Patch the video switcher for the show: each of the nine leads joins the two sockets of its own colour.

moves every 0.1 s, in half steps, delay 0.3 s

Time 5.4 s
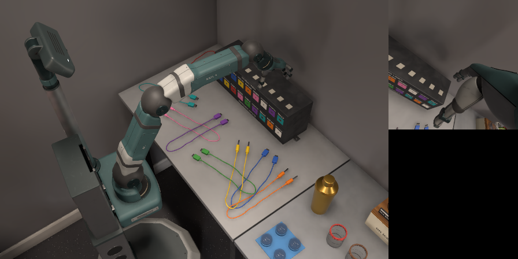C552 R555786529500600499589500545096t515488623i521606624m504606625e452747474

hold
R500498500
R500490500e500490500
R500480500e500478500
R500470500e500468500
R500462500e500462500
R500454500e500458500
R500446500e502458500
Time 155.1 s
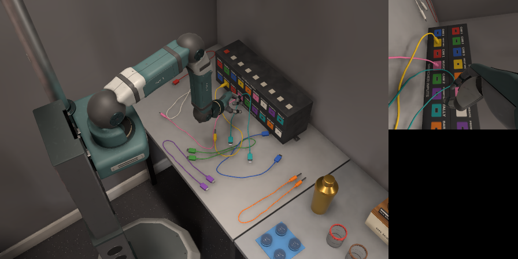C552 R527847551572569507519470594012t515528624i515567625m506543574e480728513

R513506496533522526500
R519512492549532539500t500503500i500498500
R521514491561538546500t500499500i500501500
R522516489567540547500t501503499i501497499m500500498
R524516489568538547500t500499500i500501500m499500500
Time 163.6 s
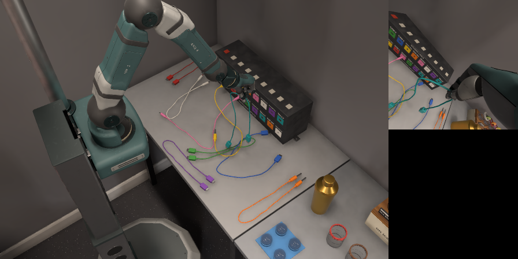C552 R527786507510599491583496556000t514541626i517550625m507544564e455661473

hold
hold
hold
hold
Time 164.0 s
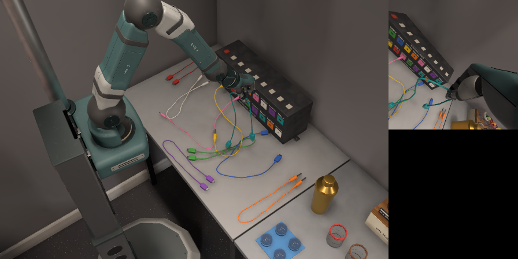C552 R527786507510599491583496556000t514541626i517550625m507544564e455661473

hold
hold
hold
hold
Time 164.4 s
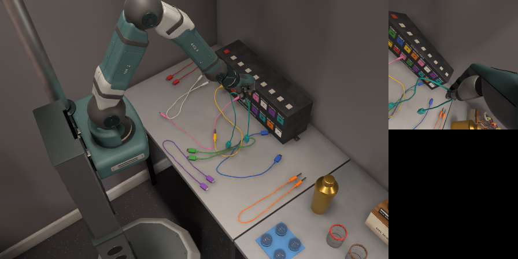C552 R527786507510599491583496556000t514541626i517550625m507544564e455661473

hold
hold
hold
hold
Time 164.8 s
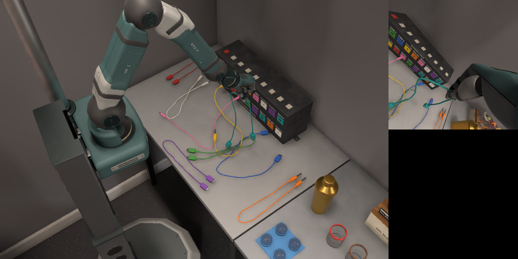C552 R527786507510599491583496556000t514541626i517550625m507544564e455661473

hold
hold
hold
hold
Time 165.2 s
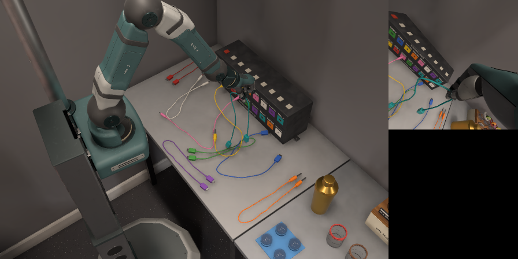C552 R527786507510599491583496556000t514541626i517550625m507544564e455661473

hold
hold
hold
hold
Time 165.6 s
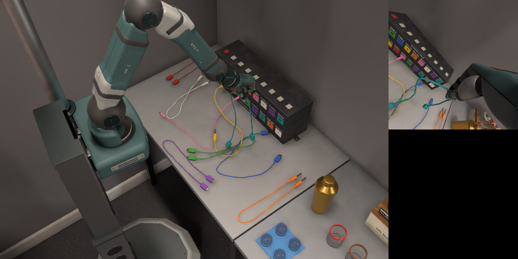C552 R527786507510599491583496556000t514541626i517550625m507544564e455661473

hold
hold
hold
hold
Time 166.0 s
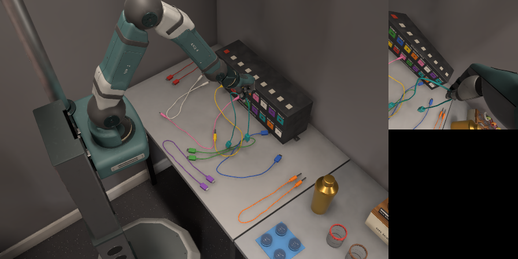C552 R527786507510599491583496556000t514541626i517550625m507544564e455661473

hold
hold
hold
hold
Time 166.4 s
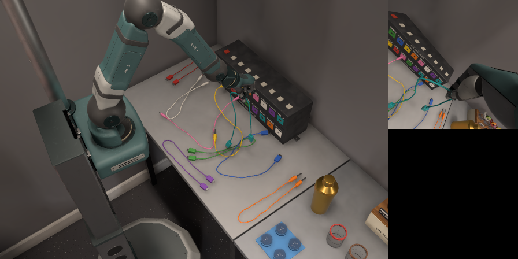C552 R527786507510599491583496556000t514541626i517550625m507544564e455661473

hold
hold
hold
hold
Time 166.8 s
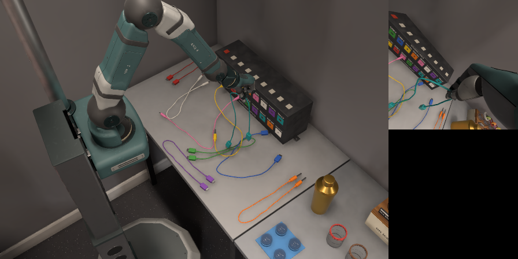C552 R527786507510599491583496556000t514541626i517550625m507544564e455661473

hold
hold
hold
hold
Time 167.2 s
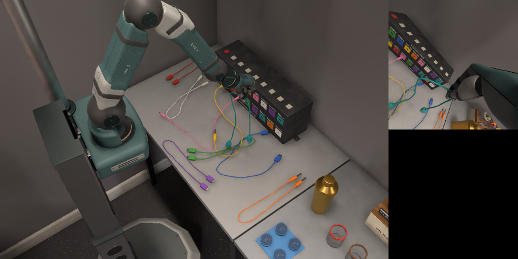C552 R527786507510599491583496556000t514541626i517550625m507544564e455661473

hold
hold
hold
R500482498
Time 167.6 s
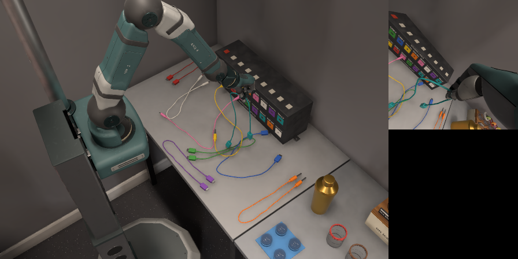C552 R527786507510599491583496556000t514541626i517550625m507544564e455661473

R503468494500502500500
R512468485504508501500
R527478479506514501500
R542488473508520503500
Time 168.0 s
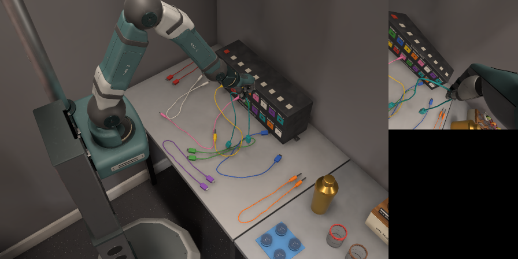C552 R527783507511599491583496555000t514541626i517550625m507544564e453659472

R551490468509526505500
R553480463512528504500
R558470459514532504500
R570474459520540505500
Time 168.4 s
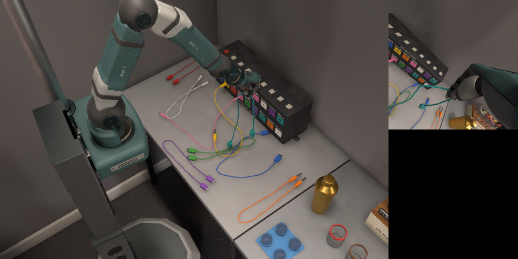C552 R534779503508600495589495545000t514541626i517550625m507544564e454659470

R586490461526546505500
R597504470529548508500
R600510477531548506500
R597512480531548506500
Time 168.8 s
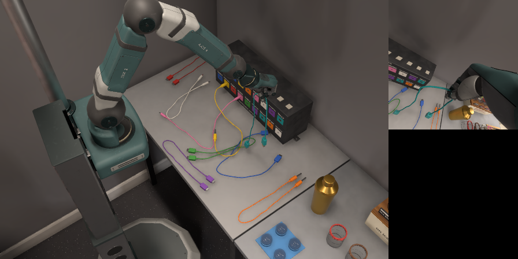C552 R547774495504600506598495519000t514541626i517550625m507544564e459662467

R589512481530544504500
R574514489529538496500
R561514500528530487500
R551512509526524483500
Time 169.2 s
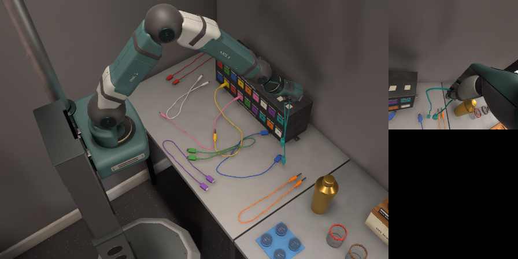C552 R568776492504596528598501483000t514541626i517550625m507544564e472671466

R547512514524522485500
R540514515521518491500
R535514513518516498500
R514520504
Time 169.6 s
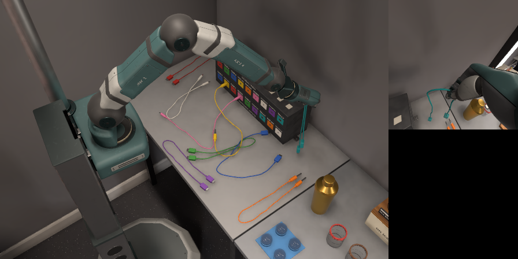C552 R582779493519588544592499462000t514541626i517550625m507544564e479678467

R493530493504504501500
R476538483
R465542477500502498500
R455542474498502498500
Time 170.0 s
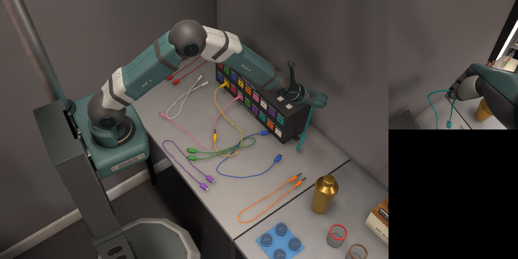C552 R587783495524582551589503454000t514541626i517550625m507544564e483682468

R451540471496500499500
R453540472
R457544474498502500500
R462552479498502500500
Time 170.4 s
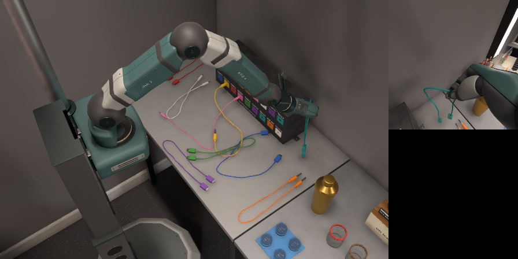C552 R579792490526582551588501452000t514541626i517550625m507544564e483682466

R468558484496500501500
R470560484
R472558484
R477548487498500500500
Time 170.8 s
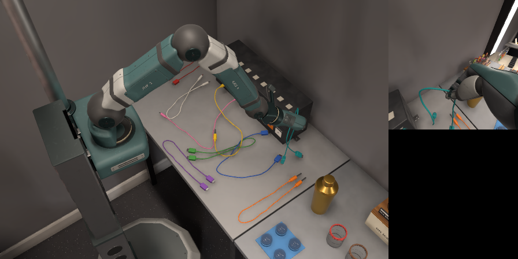C552 R570802485527583549587500452000t514541626i517550625m507544564e486685465

R483538492496498499500
R489522494
hold
hold
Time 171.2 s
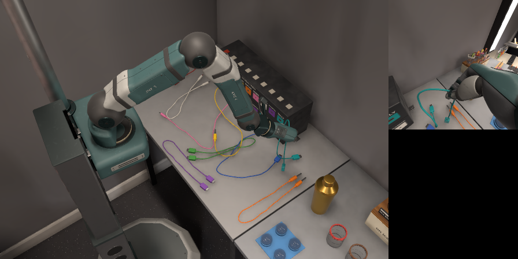C552 R565813482526584547588500452000t514541626i517550625m507544564e490691465

hold
hold
hold
hold
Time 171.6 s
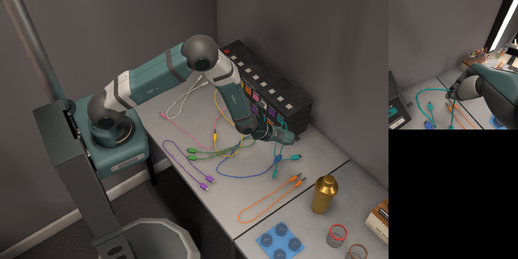C552 R564815482526585547588499452000t514541626i517550625m507544564e490691464

hold
hold
hold
hold
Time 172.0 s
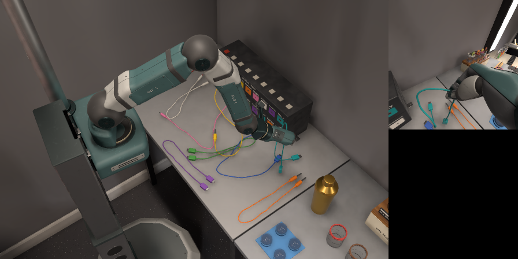C552 R564815482526585547588499452000t514541626i517550625m507544564e490691464

hold
hold
hold
hold
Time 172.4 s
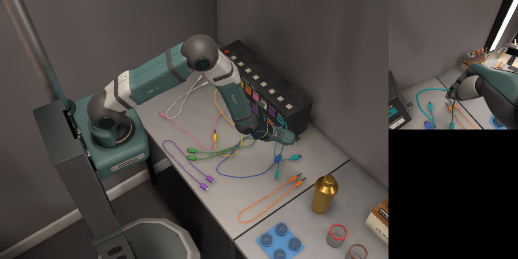C552 R564815482526585547588499452000t514541626i517550625m507544564e490691464

hold
hold
hold
hold
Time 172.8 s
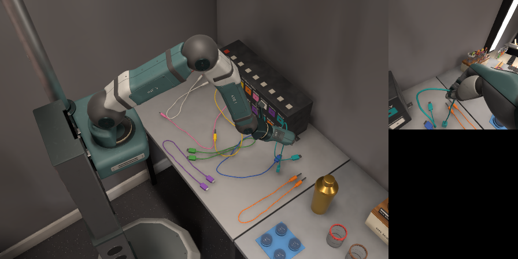C552 R564815482526585547588499452000t514541626i517550625m507544564e490691464

hold
hold
hold
hold
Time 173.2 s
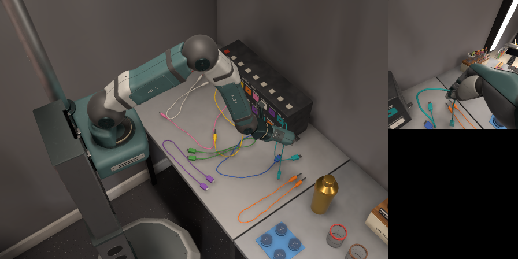C552 R564815482526585547588499452000t514541626i517550625m507544564e490691464

hold
hold
hold
hold
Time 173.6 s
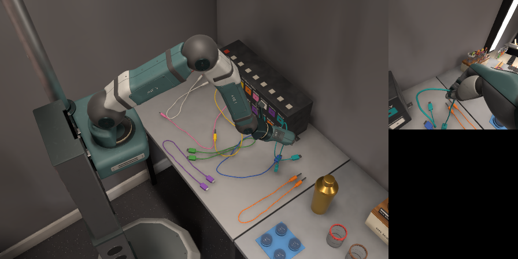C552 R564815482526585547588499452000t514541626i517550625m507544564e490691464

hold
hold
hold
hold
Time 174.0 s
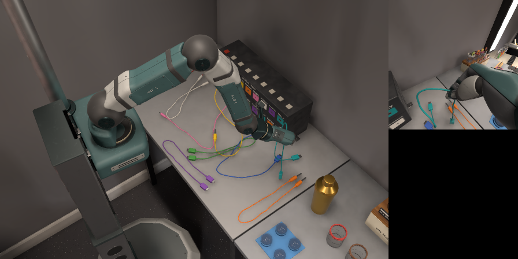C552 R564815482526585547588499452000t514541626i517550625m507544564e490691464

hold
hold
hold
R505500493500502500500
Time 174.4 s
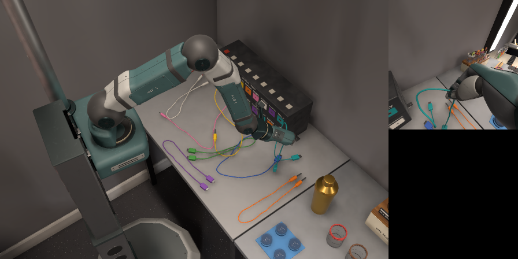C552 R564815482526585547588499452000t514541626i517550625m507544564e490691464

R508500483500504500500
R509502481
R508502485500502500500
R505500493500502500500
